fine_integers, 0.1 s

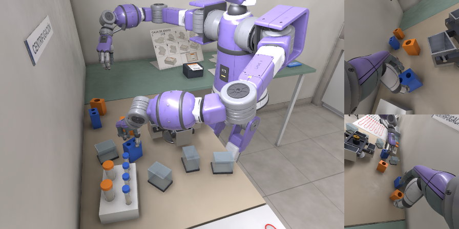R 410 -432 251, 0 0 -100, 64 77 0, 51, tips 15 14 124, 24 80 125, 7 80 126, -10 40 66. L 506 -12 95, 0 0 -100, -20 98 0, 51, tips 15 -13 124, 24 -79 125, 6 -80 126, -10 -41 66. Base. Camera 733 610 657, -46 -68 -56, -83 56 0
41022,-43226,25077,10709,29531,17,5123,1521,1350,12447,2378,7977,12549,654,7970,12552,-990,4026,6604,50601,-1227,9526,-3105,31243,18,5143,1539,-1306,12423,2406,-7905,12542,613,-7993,12559,-1025,-4057,6565,0,0,0

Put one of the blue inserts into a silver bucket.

40999,-43222,25061,10709,29533,18,5143,1518,1278,12370,2376,7995,12550,652,7988,12556,-988,4026,6614,50600,-1222,8457,-3098,31233,13,4189,1539,-1801,12423,2406,-7387,12543,613,-7474,12559,-1034,-4024,6546,-7,2,0
